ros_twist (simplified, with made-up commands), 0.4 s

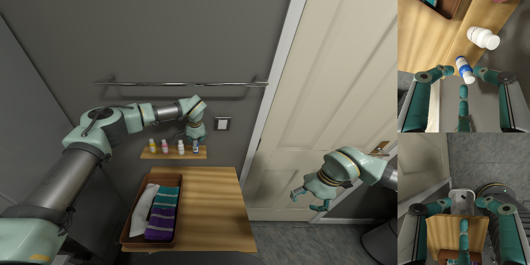R 397 -425 182, 9 0 -100, -86 51 -8, 51, tips 0 -34 147, 29 17 146, -29 17 147. L 644 15 274, 31 0 -95, 49 86 16, 43, tips 0 30 147, 26 -15 147, -25 -15 146. Base. Head 0 35. Camera 115 -3 708, 82 0 -58, 0 -100 0

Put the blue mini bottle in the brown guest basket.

right_twist: {linear: {x: 0.000, y: 0.000, z: 0.000}, angular: {x: 0.00, y: 0.00, z: 0.00}}
right_gripper: {position: 0.052}
right_thumb: {thumb_x: 0.000, thumb_y: 0.000, thumb_z: 0.000}
right_index: {index_x: 0.000, index_y: 0.000, index_z: 0.000}
right_middle: {middle_x: 0.000, middle_y: 0.000, middle_z: 0.000}
left_twist: {linear: {x: 0.032, y: 0.001, z: -0.007}, angular: {x: 0.00, y: 0.00, z: 0.00}}
left_gripper: {position: 0.043}
left_thumb: {thumb_x: 0.000, thumb_y: 0.000, thumb_z: 0.000}
left_index: {index_x: 0.000, index_y: 0.000, index_z: 0.000}
left_middle: {middle_x: 0.000, middle_y: 0.000, middle_z: 0.000}
cmd_vel: {linear: {x: 0.000, y: 0.000}, angular: {z: 0.000}}
head: {pan: 0.00, tilt: 0.00}
